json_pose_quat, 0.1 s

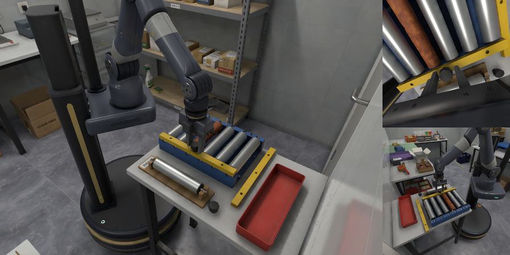R 207 -424 875, 0 -1 -100, 39 -92 1, 41. Base. Camera -48 -989 1430, 31 73 -61, 93 -38 1
{"arm": {"position": [0.207, -0.424, 0.875], "rotation": [0.004, 0.980, 0.198, 0.000], "gripper": 0.041}, "base": [0.000, 0.000, 0.000]}

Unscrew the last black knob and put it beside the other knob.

{"arm": {"rotation": [0.004, 0.999, -0.041, 0.002]}}
